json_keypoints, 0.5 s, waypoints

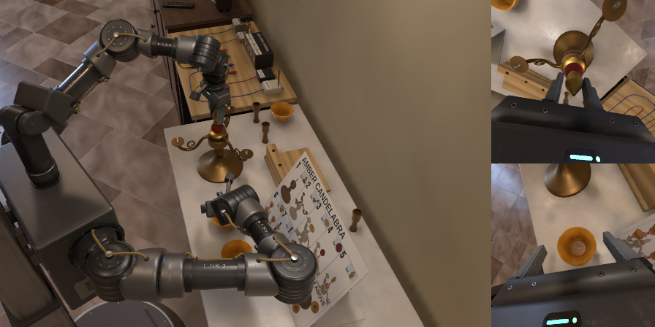R 465 -100 107, 32 56 -76, 86 -51 -1, 108. L 613 130 236, 0 -1 -100, 6 100 -1, 35. Base. Camera -23 -842 1215, 42 55 -72, 79 -62 -1
{"right": {"points": [426.0, -167.8, 198.1, 409.9, -68.0, 107.2, 520.0, -132.8, 106.4]}, "left": {"points": [614.0, 131.4, 355.7, 615.2, 158.1, 235.5, 611.8, 102.8, 235.9]}, "base": [0.0, 0.0, 0.000]}

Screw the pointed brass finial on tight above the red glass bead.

{"right": {"points": [426.0, -167.7, 198.2, 409.9, -67.9, 107.2, 520.0, -132.7, 106.4]}, "left": {"points": [614.5, 131.5, 355.6, 617.2, 140.2, 235.5, 609.7, 121.2, 235.7]}, "base": [0.2, 0.0, 0.000]}
